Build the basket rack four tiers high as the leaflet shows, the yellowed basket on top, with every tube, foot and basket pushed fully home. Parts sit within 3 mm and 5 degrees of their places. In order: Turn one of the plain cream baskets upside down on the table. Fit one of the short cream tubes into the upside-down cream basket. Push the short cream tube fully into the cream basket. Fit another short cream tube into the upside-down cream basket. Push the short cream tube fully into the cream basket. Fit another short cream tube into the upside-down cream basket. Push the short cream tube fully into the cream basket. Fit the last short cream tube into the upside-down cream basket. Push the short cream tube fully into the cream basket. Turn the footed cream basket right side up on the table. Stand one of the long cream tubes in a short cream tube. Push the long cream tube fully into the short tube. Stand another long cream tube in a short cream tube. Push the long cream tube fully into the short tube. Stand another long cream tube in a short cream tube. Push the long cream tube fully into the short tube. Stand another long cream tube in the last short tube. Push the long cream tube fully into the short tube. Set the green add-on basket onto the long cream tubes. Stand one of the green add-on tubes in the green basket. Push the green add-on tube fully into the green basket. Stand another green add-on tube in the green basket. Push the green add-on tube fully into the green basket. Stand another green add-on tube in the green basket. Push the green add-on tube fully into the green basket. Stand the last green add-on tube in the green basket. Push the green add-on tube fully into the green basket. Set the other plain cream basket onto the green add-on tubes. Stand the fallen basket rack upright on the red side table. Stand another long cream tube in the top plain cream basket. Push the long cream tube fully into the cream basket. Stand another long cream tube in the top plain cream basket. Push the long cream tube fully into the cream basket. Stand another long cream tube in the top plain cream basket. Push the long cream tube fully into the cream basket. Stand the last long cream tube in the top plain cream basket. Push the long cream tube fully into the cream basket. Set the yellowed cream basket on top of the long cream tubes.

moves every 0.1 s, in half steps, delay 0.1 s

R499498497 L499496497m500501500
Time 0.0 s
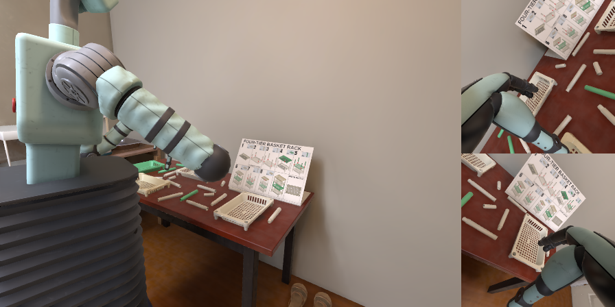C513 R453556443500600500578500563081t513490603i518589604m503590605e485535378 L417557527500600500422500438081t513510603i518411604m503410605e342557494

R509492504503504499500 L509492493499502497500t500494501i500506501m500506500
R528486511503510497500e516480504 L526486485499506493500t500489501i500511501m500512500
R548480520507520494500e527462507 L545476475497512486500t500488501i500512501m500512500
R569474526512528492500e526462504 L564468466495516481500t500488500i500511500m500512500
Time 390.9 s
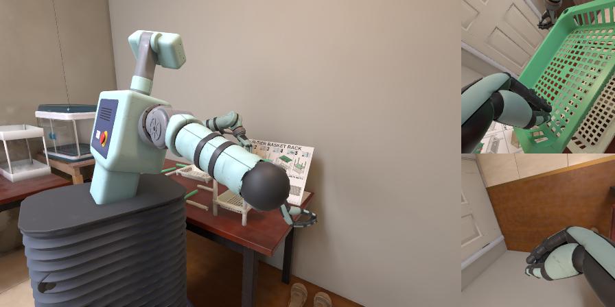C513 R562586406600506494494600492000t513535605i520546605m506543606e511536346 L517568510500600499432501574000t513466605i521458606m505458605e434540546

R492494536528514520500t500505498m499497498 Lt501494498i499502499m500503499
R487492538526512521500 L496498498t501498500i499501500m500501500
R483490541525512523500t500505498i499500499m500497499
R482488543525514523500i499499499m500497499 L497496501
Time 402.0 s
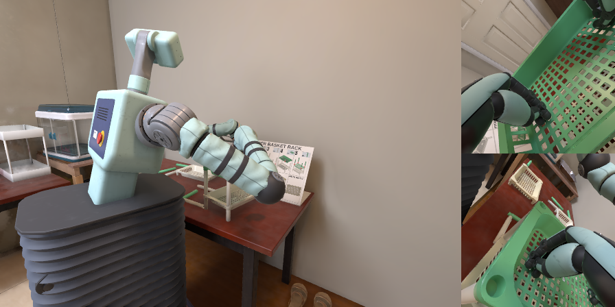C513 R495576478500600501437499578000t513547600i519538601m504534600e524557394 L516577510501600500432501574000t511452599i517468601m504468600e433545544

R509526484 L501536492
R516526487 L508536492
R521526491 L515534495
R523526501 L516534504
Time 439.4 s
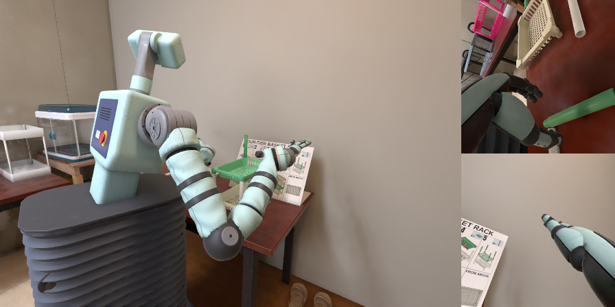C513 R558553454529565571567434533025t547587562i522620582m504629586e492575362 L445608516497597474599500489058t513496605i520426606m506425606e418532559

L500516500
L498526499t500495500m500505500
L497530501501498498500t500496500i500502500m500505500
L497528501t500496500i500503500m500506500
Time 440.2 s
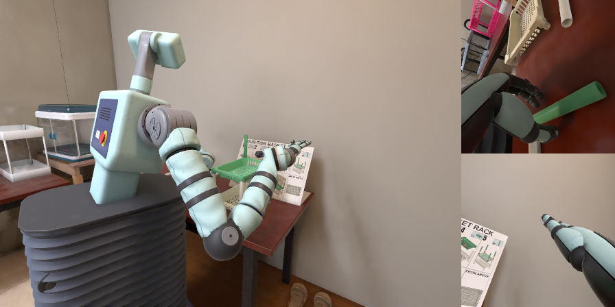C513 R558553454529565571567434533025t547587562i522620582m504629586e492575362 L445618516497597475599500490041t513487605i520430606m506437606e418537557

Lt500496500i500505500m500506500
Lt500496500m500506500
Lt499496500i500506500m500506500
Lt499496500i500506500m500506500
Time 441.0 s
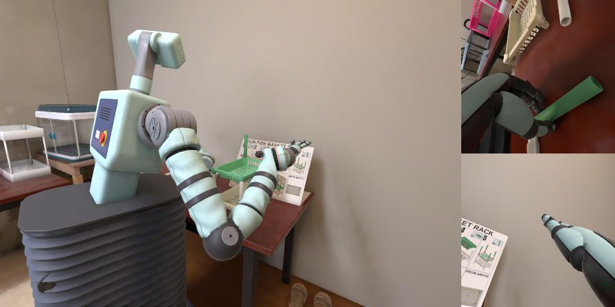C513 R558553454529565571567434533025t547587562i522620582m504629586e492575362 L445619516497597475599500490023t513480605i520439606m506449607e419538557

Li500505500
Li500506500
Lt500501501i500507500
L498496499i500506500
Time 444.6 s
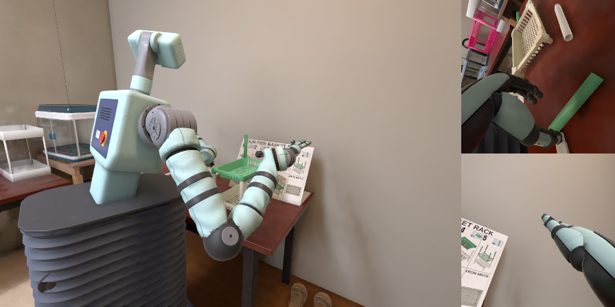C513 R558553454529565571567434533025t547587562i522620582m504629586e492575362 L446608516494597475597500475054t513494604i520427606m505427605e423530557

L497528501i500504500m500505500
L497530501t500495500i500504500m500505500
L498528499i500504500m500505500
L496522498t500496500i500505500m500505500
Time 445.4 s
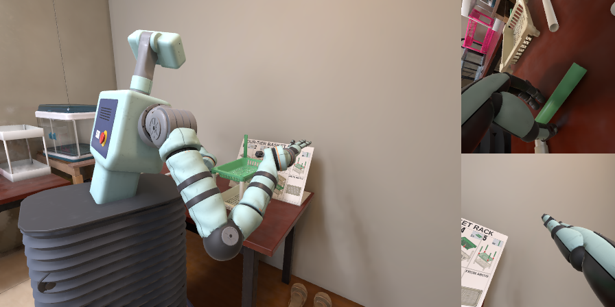C513 R558553454529565571567434533025t547587562i522620582m504629586e492575362 L446619516493597475597500475032t513483605i520438606m505440605e424536555

Lt500496500i500506500m500505500
Lt500496500i500506500m500505500
Lt499495500i500506500m500505500
Lt499495500i500507500m500505500
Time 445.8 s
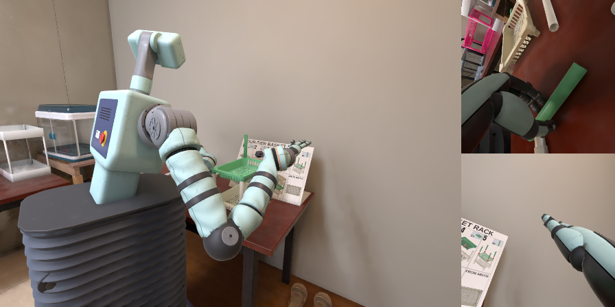C513 R558553454529565571567434533025t547587562i522620582m504629586e492575362 L446619516493597475597500475021t513479605i520444606m505446605e424536555

Lt500495500i500507500m500505500
Lt500500499i500508499m500501500
L500492500t500496499i500504499m500502499
L500484500t501489497i499505498m500504498
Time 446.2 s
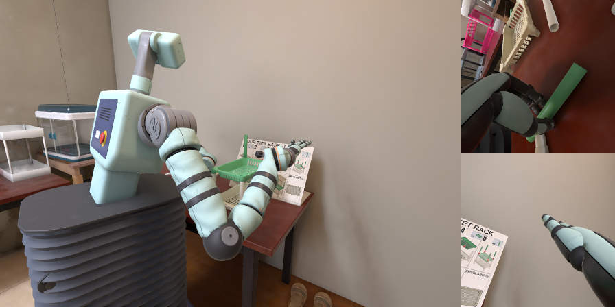C513 R558553454529565571567434533025t547587562i522620582m504629586e492575362 L446618516493597475597500475014t513477605i520450607m505450606e424536555

L498470499t502483495i499505497m500506497
L496458498t502487497i499505498m500505498
L498456499
L498460499i499507498
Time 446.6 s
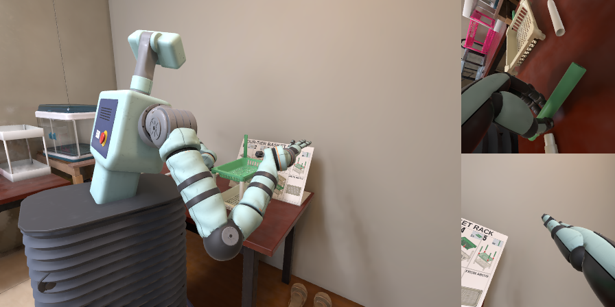C513 R558553454529565571567434533025t547587562i522620582m504629586e492575362 L446613516494597475597500474012t513475604i520450606m505450605e423532556

L500476500t501489497i499507498
L497492501
hold
hold
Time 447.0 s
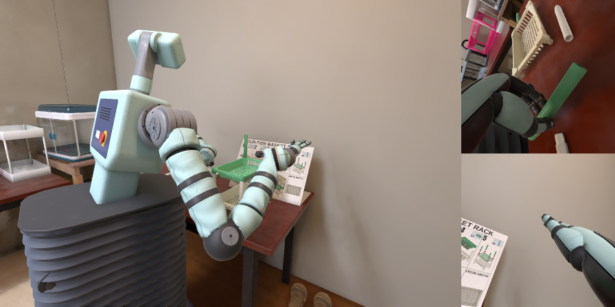C513 R558553454529565571567434533025t547587562i522620582m504629586e492575362 L446608516494597475597500475012t513475605i521450606m505450605e423529557

R488496502504494495500 L502492496495504496500
R480494502510488491500 L506484492489510491500
R470494505516482487500 L509478489481514488500
R462494508519476484500 L512476488476518484500
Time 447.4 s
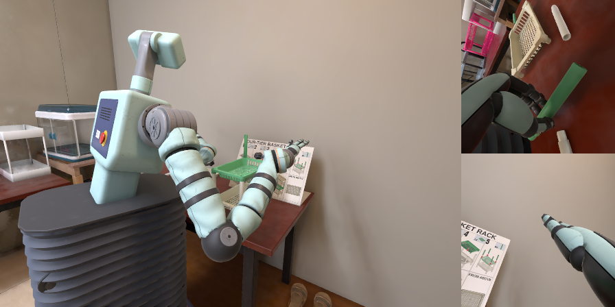C513 R556553454527561574564431534025t547587562i522620582m504629586e491574359 L447606515496596471596496471012t513475605i521450606m505450605e422528558

R459494509520474482500 L514474488477518482500t502487496m500506497
R461494510520474482500 L514472486478518480500t502486496i498508497
R462494508520474482500 L515472485476520479500t502484495m499507497
R462494508518472483500 L514474486476520479500t501486495m499506497
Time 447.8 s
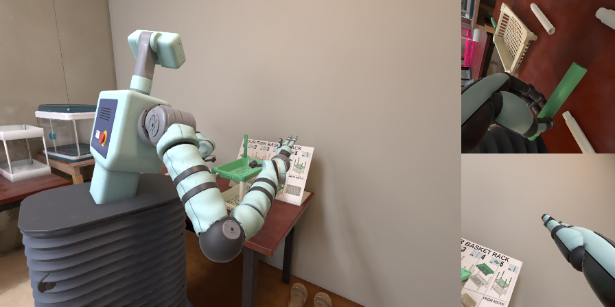C513 R547551456520546587548418533025t547587562i522620582m504629586e492564348 L451601511503590456589477461012t513475605i521450606m506450605e418525560

R462494508518470483500 L514474486478518480500t501487496i499507498
R462494508516470483500 L514472486479518478500t501489497i499506498m500505498
R461492510514470482500 L515472485479520476500
R459492509514468482500 L515474485479520476500t501488497
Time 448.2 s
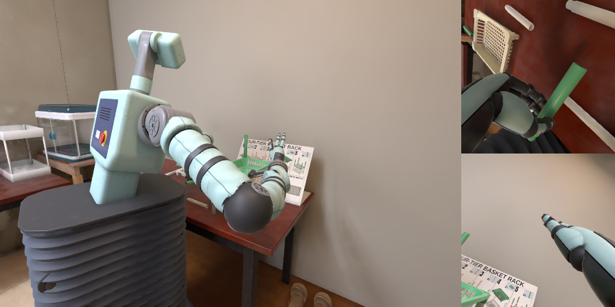C513 R539551458506532594529409529025t547587562i522620582m504629586e504545344 L455595508509580440577456454012t513475604i521450606m505450605e414523562

R459492509514468482500 L513474484481520477500
R463490511512468481500 L512474486481520477500
R462490513509468482500 L515472485482520475500
R460490512508468482500 L515472485482520475500
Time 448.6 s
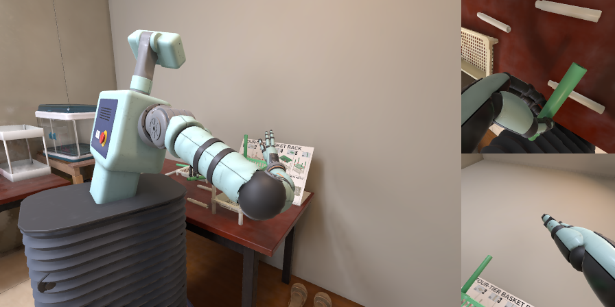C513 R531549460488523597510403524025t547587562i522620582m504629586e511541348 L458589504512568428560437450012t513475605i520450606m505450605e410522564

R461490510506468481500 L515472485483520473500
R463490511504468480500 L516472483485518474500
R462490513503468482500 L515474485485518474500
R463490511503468482500 L515474485485518472500
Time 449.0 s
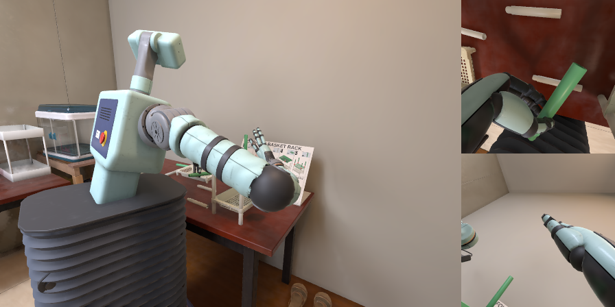C513 R522548463468521592490402519025t547587562i522620582m504629586e516540354 L462583500512556418538421452012t513475605i520450606m505450605e407522565

R463490511500468478500 L516472483488518471500t502487496i498507498
R460490512498468480500 L516472483488520471500
R460488512498468480500 L516472483488520471500t502488497i499506498
R460488512496468479500 L516472483488518471500t501487496i499507497
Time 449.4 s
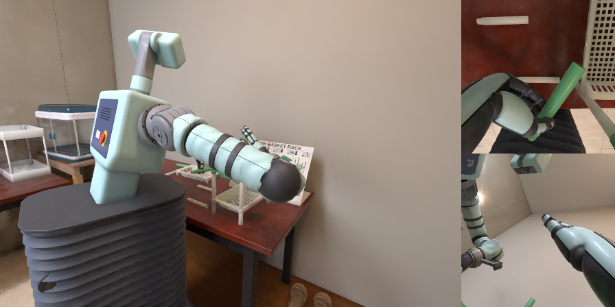C513 R513547465450526583472405513025t547587562i522620582m504629586e521538361 L466577496510546412513411456012t513475605i520450606m505450605e404523565

R460488512493470480500 L516472483489516469500t501488497
R460488512493470480500 L516472483491516470500t501486496
R460486512491470479500 L516470483491516468500t501485495i499508497m499506497
R460486512489472478500 L516470483491516468500t501486496i499507498
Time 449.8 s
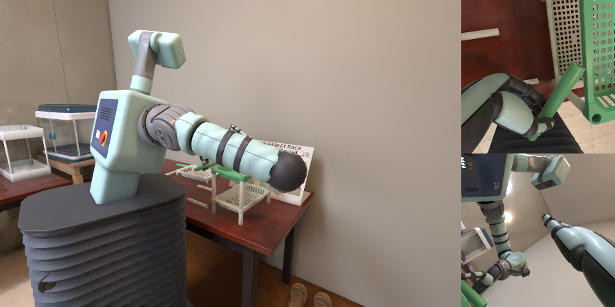C513 R504545467437538568455411508025t547587562i522620582m504629586e527535368 L470571492507537407487408463012t513475605i520450605m505450605e403525565

R458488513488474478500 L516472483493516469500t502485495i498508497
R458488513486474477500 L516472483494516467500t502487496i498507498
R458486513484474476500 L517470481494516467500t501488496m500505498
R456486512481476477500 L517470481496514468500t501487496
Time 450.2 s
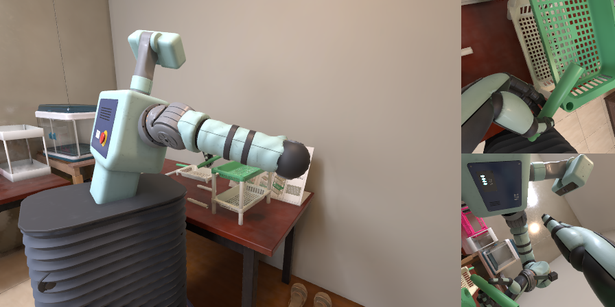C513 R495544470433555550439421505025t547587562i522620582m504629586e531531378 L474565488503531405461413471012t513475604i520450606m505450605e402527565

R456488512481480477500 L517470481497512466500t501488497
R455486514479480476500 L516470483497512466500t501487496
R455486514477482477500 L516470483497514466500t501485495i499509497m500506497
R455488514477484477500 L517472481499512467500t501486496i499508497m500505498
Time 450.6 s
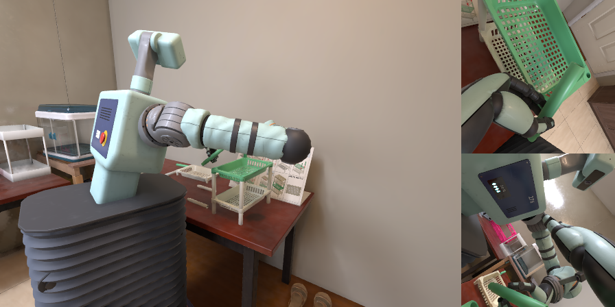C513 R486542472438573529425434504025t547587562i522620582m504629586e535524389 L478559484500528404437425478012t513475604i520450606m505450605e403530565

R456488512477486477500 L517470481499510467500t501488496i499507497
R459488511479488478500 L514472482499510467500i499507498
R468490509485492485500 L514478482500510470500
R481492505490496492500 L513484484501508472500t501489497i499506498m500504498
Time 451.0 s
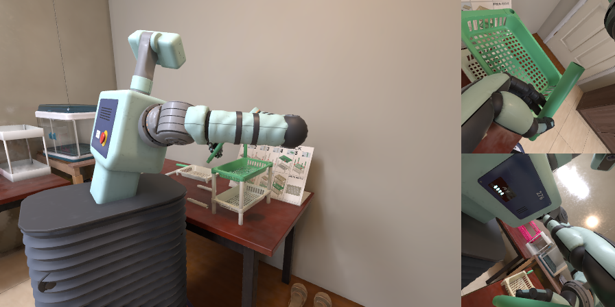C513 R477541474449586508414449505025t547587562i522620582m504629586e537517402 L482553480498528404419444485012t513475604i520450605m505450605e404532564

R491496501495498496500 L510500487500506478500
R496498498 L505512489500504485500
L500514494
L499510497500500496500
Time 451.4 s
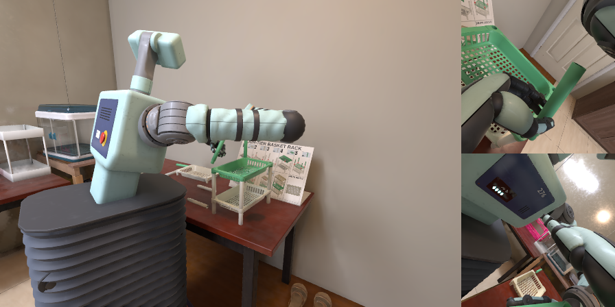C513 R475540475453588503412453506025t547587562i522620582m504629586e537515406 L485553478498529404410458490012t513475604i521450606m505450605e406537562

L499506497
hold
hold
hold
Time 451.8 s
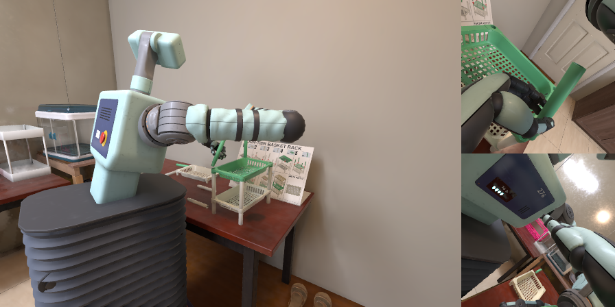C513 R475540475453588503412453505025t547587562i522620582m504629586e537515406 L485555478498529404409460490012t513475604i521450605m505450605e405538562

L498504499499500497500
L498510499498500495500
L498510499
L500508500
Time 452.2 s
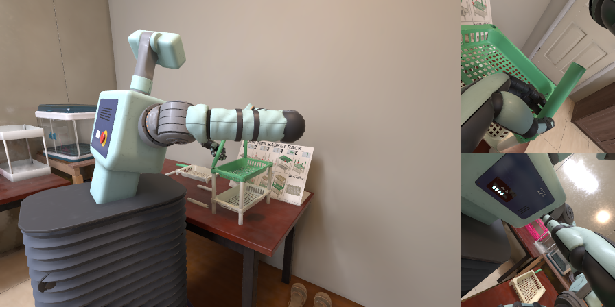C513 R475540475453588503412453506025t547587562i522620582m504629586e537515406 L485557478499528404408462490012t513475604i521450605m505450605e404540561

L503506499
L503502497
R498502499 L503500499
R498510499 L503498499501500498500t500487496i498507497m500505498
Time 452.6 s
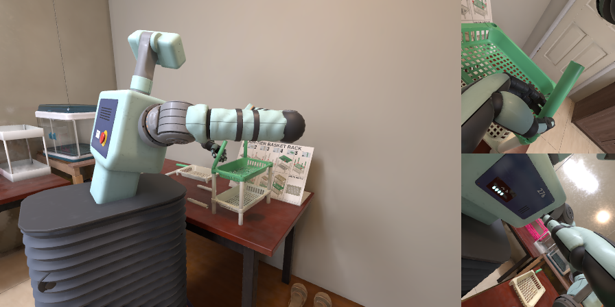C513 R475540475453588503412453505025t547587562i522620582m504629586e537515406 L486558478499528404408462490013t514475604i521450606m505450605e404541561

R499514497 L496496498502500486500t500488497i498507498m500504499
R499518497 L490494498503498473500
R496518498 L484494496503498467500
R496518498 L483496495503500467500
